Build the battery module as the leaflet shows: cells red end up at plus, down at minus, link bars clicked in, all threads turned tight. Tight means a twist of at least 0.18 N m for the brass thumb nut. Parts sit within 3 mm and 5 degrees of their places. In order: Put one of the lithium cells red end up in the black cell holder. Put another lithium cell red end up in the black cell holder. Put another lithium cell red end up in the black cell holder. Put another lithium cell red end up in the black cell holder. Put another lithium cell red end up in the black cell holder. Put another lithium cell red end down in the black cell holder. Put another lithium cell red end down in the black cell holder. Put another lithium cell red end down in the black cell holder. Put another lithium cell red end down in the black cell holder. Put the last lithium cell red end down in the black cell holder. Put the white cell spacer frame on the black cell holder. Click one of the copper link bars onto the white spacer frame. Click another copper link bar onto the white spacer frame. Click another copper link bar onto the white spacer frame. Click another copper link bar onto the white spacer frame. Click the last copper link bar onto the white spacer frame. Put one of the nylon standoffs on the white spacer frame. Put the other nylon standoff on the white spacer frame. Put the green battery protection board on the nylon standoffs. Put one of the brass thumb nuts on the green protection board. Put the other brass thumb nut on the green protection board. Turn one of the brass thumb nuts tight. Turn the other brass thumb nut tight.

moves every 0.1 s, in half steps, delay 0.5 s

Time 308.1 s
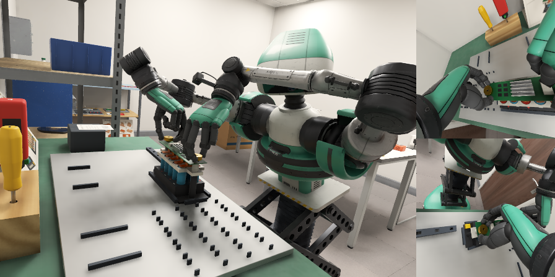C514 R481547434501600499600499495027t515526625i524568626m506568625r490540566l479539559e479522507 L502548399501600500553500585028t515475624i524432625m506431625r490460565l479461559e582501366

Rt500506500i500494500m500495500 L500498502500502500500t500495500i500504500m500505500
R500498500500502502500 L500500502500504500500
R500500500502506501500i500494500m500495500 L500500500500504500500t500495500i500504500m500505500
R502500500500508500500t500499500i499499500m500495500 L500500500500506500500t500495500i500499500
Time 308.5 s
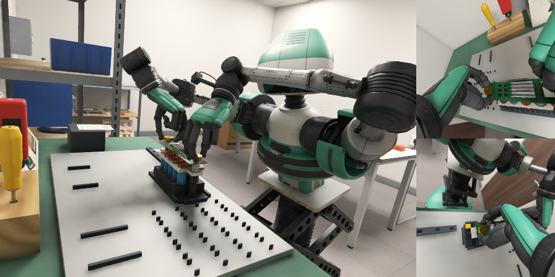C514 R481547434500600499600500495027t515526625i524568626m506568625r490540566l479539559e479522507 L502548400501600500552500585028t515475624i524432625m506431625r490460565l479461559e581501366

R502500500500508500500t500504499i499497499m500499500 L500500502500508500500t500499500i500501500
R500500502500508500500t501510498i499495499m500498499r500500498l500501499 L502500501500510500500t500495498i499503499m500503498r500500499
R500500500500532500500t501513496i499494498r500500497l500500497 L502500500500534500500t501493498i499506499m500504498r500500497l500500497
R500500500500574500500t502510498i499495499e493500572 L500500500500574500500
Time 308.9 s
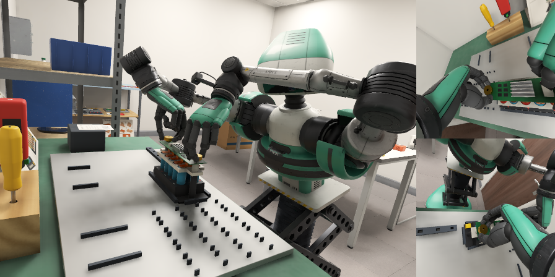C514 R481547434499600500600501493020t515529625i524564626m506564625r490540566l479539559e479522507 L502548400501600500554500584021t515471625i524435625m506435626r490460566l479461559e582501366

R500498502500602500500r500500497l501500497 L500498502500600500500t500493498m500504499r500500497e568544458
R502498501498610500500t503509498i499495498m500498499r500500497l501501497 L502498501500608500500t500492498i500505499r500500497l501499498
R500498502498610500500t504511497i499494498 L502498501500610500500t501491498i499506499m500505499l501499498
R500498502498610500500t504512497m499497499r500500497l500500498e519480584 L502498501500612502500t501490497i499507498r500500497l501499498e534546479
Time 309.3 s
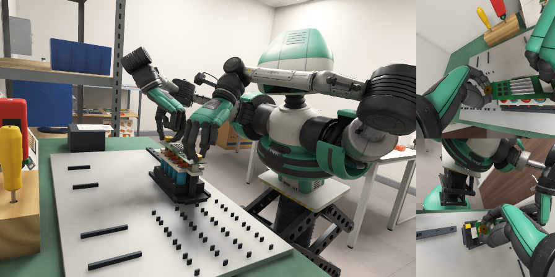C514 R480547434499600500598501480018t514529625i524563626m506562625r490540564l479539558e479522510 L502548400502600500565499576019t515469624i524435625m506437625r490460565l479461559e584503364

R502498501498610500500t504512496l500500498 L500498500500610502500m500505498r500500497l500500498
R502498501498606500500t504512497i499493498r499501497l500500498 L500498500500608502500l500500498
R502498500498606500500l500501498e518462522 L500498500500606500500t502489497r500499497l500500498
R502498500498606500500 L500498500500606500500l500499498
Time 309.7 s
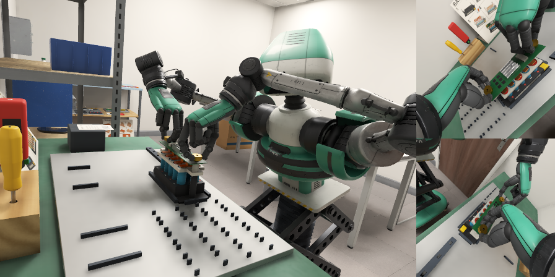C514 R480547434500600502554502416017t513530625i524563625m507562625r491540561l479540555e479521531 L502548400502600499600498508018t515469624i524435626m506437625r490460562l479460555e597514356

R502498500499606502500e512448474 L502498501500608502500
R502498500500608502500r500501499l500501499 L502498501500610502500
R502498500500610502500e513438427 L502498500500610500500t501489497r499499499e408502537
R502498500500612502500 L502498500498610499500
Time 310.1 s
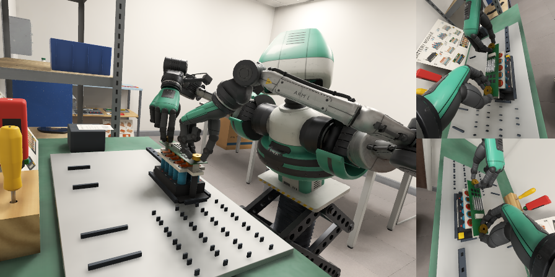C514 R480547434501600501477501403017t513530624i524563626m506562625r490541558l479540552e484514541 L502548400501600499574499433018t515469624i523436625m506438625r490460559l479459553e594521354

R502496500500596502500r500501499e516454416 L502498501498594500500
R500496500502552501500 L502498501500552500500t500490498i500505499m500503499r500498499
R500498500502516501500 Lt500489497i499506499m500504499
hold
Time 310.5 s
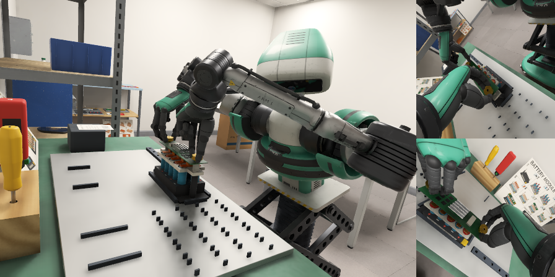C514 R480548434501600500414501449017t513530624i524563626m506562625r490542557l478541551e486503532 L502548400500600500502500400018t515469624i523436625m506438625r490459557l478459551e576525360

Rt505510497i499494498m501498499
Rt503506499i499496499m500499500 Lt501493498i500503499m500502499
R502498500500496500500t500501500i500499500m499500500 L502498500498496500500t500499500i500501500m500500499
R502496500500478500500t499500500i500501500m499501500 L502498500498478500500t500501500i500499500m500499500
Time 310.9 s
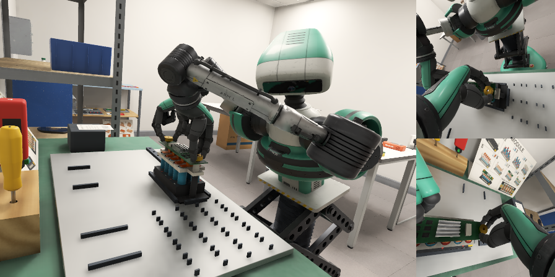C514 R480548434500600499400500491017t514530624i524563626m506562625r490543556l478541551e488497521 L502548400500600501459501409018t515470624i524436626m506438625r490457556l478459551e566524366

R502496500502442500500t500499500i500501500m500502500 L502498500498442500500t500501500i500498500m500498500e548496469
R502496500502414500500t500498500i500502500m500503500 L502496500500412500500t500502500i500497500m500498500
R500496502500404500500t500497500i500502500m500503500e490546575 L502496500500402500500t501502500i500497500m500497500
R500498502498402500500t500497500i500503500m500504500 L502496500500400500500t501503500i500497500m500497500e588490465
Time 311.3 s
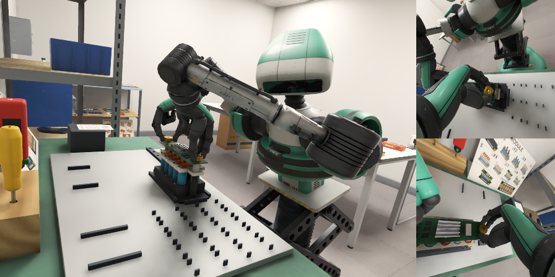C514 R480548434500600500401500490018t514529625i524563626m506562625r490543556l478541551e488497521 L502548400500600500460500408019t515470624i524436626m506437625r490457556l478459551e566524366

R500498500500400500500i500503500r500500501l500500501 L502498500500400502500r500500501
R500498500500400500500t501499500m501502500r500500503l500499503 L502496501500400502500r500500503l500501504
R500500500500402498500r500499504 L502500501502400501500r500502506l500501503
R498500499500402498500t501500500r500498507l501498506 L500500500500400502500i500501500r500504505l501503504e550470496
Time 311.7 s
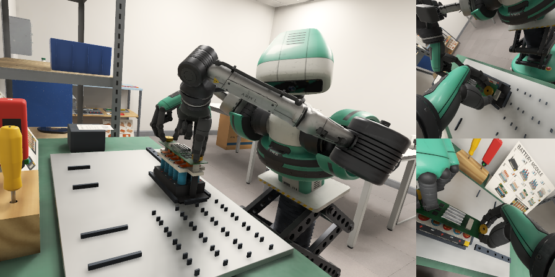C514 R481547434500600501421501438023t514527625i524566626m505565625r490543556l478541551e486504534 L502547400501600499514499401024t514473625i524433626m506434625r490457556l478459551e579524359

R498500500500402498500i499500499l500500504 L500500500500402500500r500502505l501501504
R500500500500402498500r500500503l500500503 L500498502500402500500r500501504l500501504
R502502500500400500500r500500502l500500502 L500500502500400500500e491456515
R502502500500400500500r500500502l501499502e485512423 L500500502500400502500r500500502l500500502
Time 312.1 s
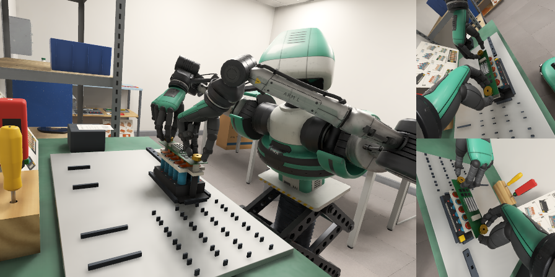C514 R481546434500600501484501401028t514525625i524568626m506568625r490542559l478540553e484514541 L502547400501600499578499438028t515475625i524431626m506432626r490457559l478459554e595521354

R500502500500402500500l501499502 L500500502500402500500
R500500500500402500500 L499500502500402500500r500500501e441448537
R502502500502402500500 L499502502500400498500
R502502500502416501500e509496419 L500500500500416498500
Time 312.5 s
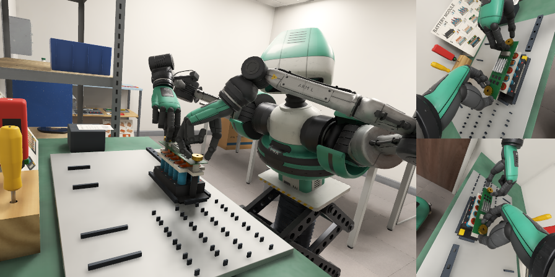C514 R481547434500600501555501416028t515525625i523568625m506568625r490541564l478540558e480521531 L503548400502600499600498507028t515475625i524432626m506432626r490460565l478461558e598512356

R500500500500454502500 L500500502498454499500
R500498500 L502500501
hold
hold
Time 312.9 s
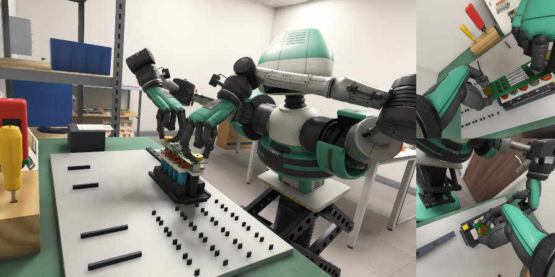C514 R481547434500600500597500475028t515525625i523568625m506568625r490541566l479539559e478523512 L502548400501600500569499573028t515475625i524432626m506432626r490460566l478461559e586502363

hold
hold
R500502498 L500502500
hold
